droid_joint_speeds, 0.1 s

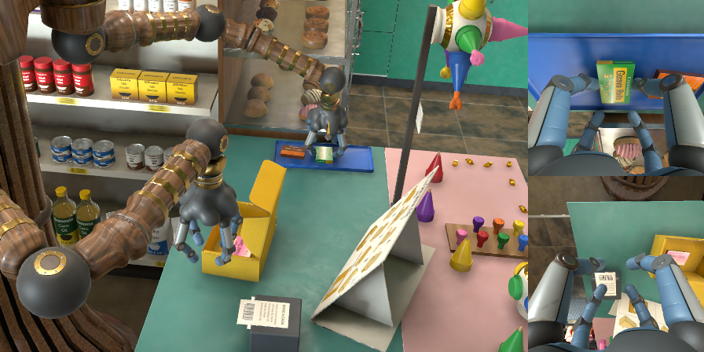R joints 28 78 -86 116 81 -98 27, 554 -3 218, 0 0 -100, 50 87 0, 59, tips 0 -40 179, 39 0 179, 0 39 179, -39 0 179. L joints 76 82 -110 65 77 -71 58, 580 829 31, -8 22 -97, -46 -87 -16, 77, tips 0 50 179, 50 -2 179, 0 -47 179, -48 0 179. Torso joints 339. Base. Camera 1034 -962 1140, -29 78 -56, 93 37 3

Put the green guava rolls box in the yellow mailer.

[0.00, 0.00, 0.00, 0.00, 0.00, 0.00, 0.00, 0.69, 0.000, 0.000, 0.000, 0.000, 0.000, 0.000, 0.000, 0.000, 0.000, 0.000, 0.000, 0.000, 0.00, 0.00, 0.00, 0.00, 0.00, 0.00, 0.00, 0.66, 0.000, -0.028, -0.008, -0.038, 0.011, -0.007, 0.000, 0.029, -0.011, 0.029, 0.000, -0.011, 0.000, 0.000, 0.000, 0.00]
